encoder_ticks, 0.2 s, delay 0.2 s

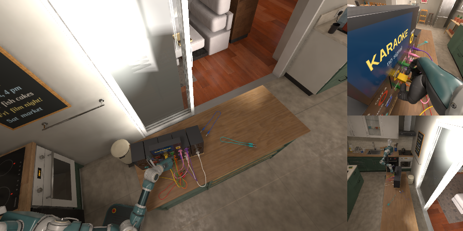R joints 6 57 12 83 -139 55 -117, 558 -581 1066, 47 23 -85, 48 -88 3, 15, tips 18 26 107, 18 68 108, 7 43 68, -10 41 60, -22 39 54. Torso joints 847. Base. Camera 251 -846 2213, 50 20 -84, 15 -98 -14
2111,2701,2180,2998,464,2669,714,15,18,26,107,18,68,108,7,43,68,-10,41,60,-22,39,54,847,0,0,2048

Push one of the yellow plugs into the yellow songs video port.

2090,2703,2202,2986,499,2651,664,15,17,26,107,18,68,108,7,44,73,-10,39,64,-22,39,57,846,0,0,2047
